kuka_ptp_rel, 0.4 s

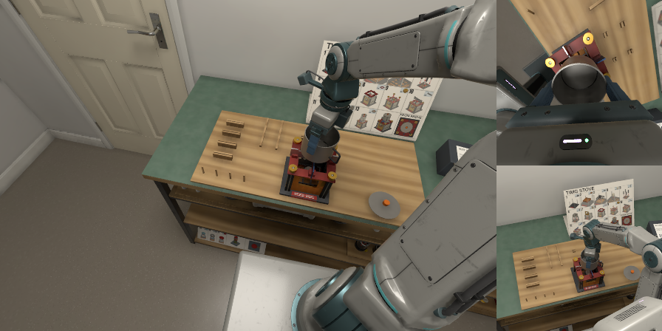R joints 41 17 57 117 -17 55 -38, 463 59 220, 0 0 -100, 89 -46 0, 90. Torso joints 528. Camera -5 164 710, 57 11 -81, 19 -98 0

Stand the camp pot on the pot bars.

PTP_REL {A1 -1.04, A2 1.08, A3 -0.88, A4 0.83, A5 -1.27, A6 -1.48, A7 1.15}
GRIP(83.8)
